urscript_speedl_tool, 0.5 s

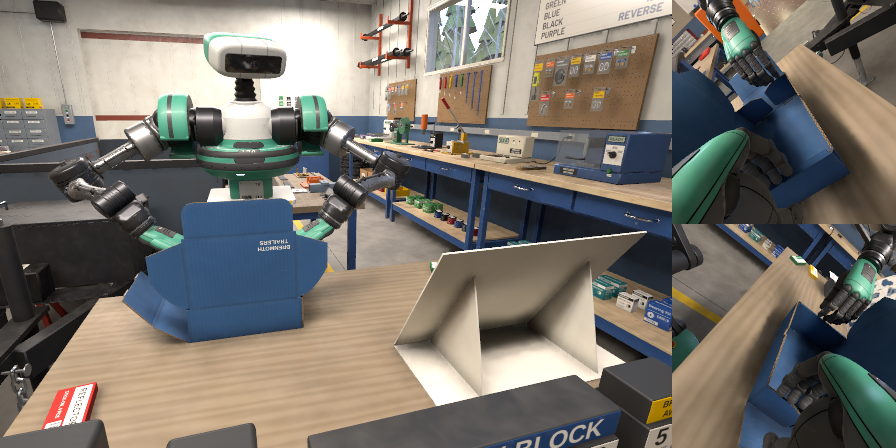R -358 364 777, 0 100 1, 99 0 17, 40, tips 15 19 124, 21 75 126, 4 74 125, -12 75 122, -28 77 109. L -77 359 802, -3 100 0, 96 3 28, 30, tips 15 -25 124, 21 -70 125, 3 -69 125, -12 -70 121, -27 -72 109. Base. Camera 1252, 0 29 96, 100 0 0

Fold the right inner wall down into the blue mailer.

speedl(in_tool([-0.016, 0.001, 0.019, 0.00, 0.00, 0.00]), a=5) # right
rq_move(148) # right
set_thumb([0.000, 0.000, 0.000]) # right
set_index([0.000, 0.000, 0.000]) # right
set_middle([0.000, 0.000, 0.000]) # right
set_ring([0.000, 0.000, 0.000]) # right
set_little([0.000, 0.000, 0.000]) # right
speedl(in_tool([0.000, 0.000, 0.000, 0.00, 0.00, 0.00]), a=5) # left
rq_move(168) # left
set_thumb([0.000, 0.000, 0.000]) # left
set_index([-0.002, 0.000, 0.002]) # left
set_middle([0.000, 0.000, 0.000]) # left
set_ring([0.000, 0.000, 0.000]) # left
set_little([0.000, 0.000, 0.000]) # left
set_base([0.000, 0.000, 0.000])
